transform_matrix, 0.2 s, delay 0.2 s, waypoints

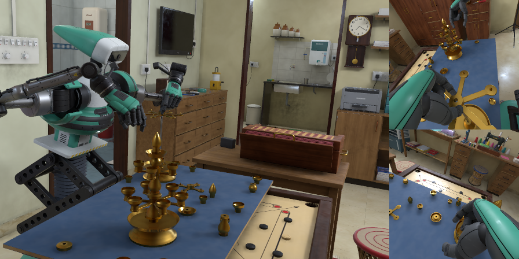R 458 -297 334, 0 37 -93, 100 1 0, 29, tips 15 17 124, 15 77 125, 7 44 74, -10 40 66, -22 39 59. L 369 100 329, -28 -21 -94, -55 83 -2, 10, tips 15 -32 125, 15 -68 125, 7 -45 62, -10 -43 56, -22 -41 51. Base. Camera 1075 -1380 581, -34 92 -20, 93 36 6
right matrix: -0.008 1.000 -0.002 0.458 0.930 0.009 0.368 -0.297 0.368 0.001 -0.930 0.334; gripper: 0.029; thumb: 0.015 0.017 0.124; index: 0.015 0.077 0.125; middle: 0.007 0.044 0.074; ring: -0.010 0.040 0.066; little: -0.022 0.039 0.059
left matrix: -0.784 -0.555 -0.278 0.369 -0.513 0.832 -0.214 0.100 0.350 -0.025 -0.936 0.329; gripper: 0.010; thumb: 0.015 -0.032 0.125; index: 0.015 -0.068 0.125; middle: 0.007 -0.045 0.062; ring: -0.010 -0.043 0.056; little: -0.022 -0.041 0.051
base: 0.000 0.000 0.000

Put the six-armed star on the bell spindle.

right matrix: -0.008 1.000 -0.002 0.457 0.930 0.008 0.368 -0.298 0.368 0.002 -0.930 0.333; index: 0.015 0.078 0.125; ring: -0.010 0.040 0.065; little: -0.021 0.040 0.059
left matrix: -0.786 -0.551 -0.280 0.369 -0.511 0.834 -0.209 0.100 0.349 -0.021 -0.937 0.322; gripper: 0.001; thumb: 0.020 -0.063 0.112; index: 0.020 -0.039 0.113; middle: 0.007 -0.044 0.063; ring: -0.011 -0.042 0.056; little: -0.021 -0.041 0.051
base: 0.000 0.000 -0.001
